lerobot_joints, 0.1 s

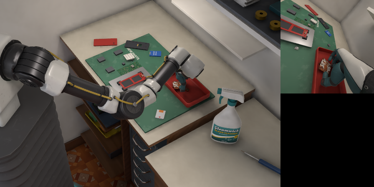R joints 23 45 68 68 -71 -48, 487 -511 919, 0 0 -100, 87 49 0, 26, tips 16 18 107, 16 75 108, 6 43 74, -10 41 65, -21 39 59. Torso joints 442. Base. Camera -716 -800 2172, 64 25 -73, 35 -94 -1
{"j1.pos": 23.0, "j2.pos": 45.4, "j3.pos": 67.8, "j4.pos": 68.2, "j5.pos": -70.9, "j6.pos": -48.3, "grip.pos": 27, "thumb_x.pos": 16.3, "thumb_y.pos": 17.9, "thumb_z.pos": 106.6, "index_x.pos": 16.2, "index_y.pos": 75.1, "index_z.pos": 107.7, "middle_x.pos": 6.4, "middle_y.pos": 43.3, "middle_z.pos": 73.9, "ring_x.pos": -9.9, "ring_y.pos": 41.0, "ring_z.pos": 64.9, "little_x.pos": -21.3, "little_y.pos": 38.9, "little_z.pos": 59.0, "t1.pos": 442.1, "forward.pos": 0.0, "left.pos": 0.0, "turn_left.pos": 0.0}

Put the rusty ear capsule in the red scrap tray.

{"j1.pos": 22.8, "j2.pos": 45.5, "j3.pos": 68.1, "j4.pos": 68.3, "j5.pos": -71.0, "j6.pos": -48.0, "grip.pos": 28, "thumb_x.pos": 15.6, "thumb_y.pos": 17.8, "thumb_z.pos": 106.6, "index_x.pos": 16.0, "index_y.pos": 75.1, "index_z.pos": 107.6, "middle_x.pos": 6.4, "middle_y.pos": 43.7, "middle_z.pos": 74.3, "ring_x.pos": -9.9, "ring_y.pos": 40.9, "ring_z.pos": 66.2, "little_x.pos": -21.1, "little_y.pos": 39.0, "little_z.pos": 59.4, "t1.pos": 442.1, "forward.pos": -0.1, "left.pos": -0.1, "turn_left.pos": 0.0}
